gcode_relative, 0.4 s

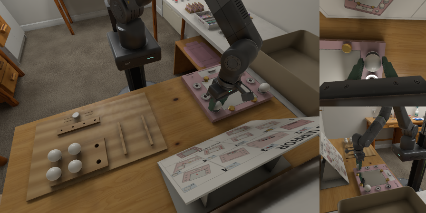R 598 194 61, 0 0 -100, 14 -99 0, 44. Base. Camera 858 -136 553, -56 19 -81, 36 93 -3

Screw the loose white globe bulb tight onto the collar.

G91 G1 X-0.4 Y-0.3 Z-0.7 A-0.1 B0.1 C3.1 S32.9
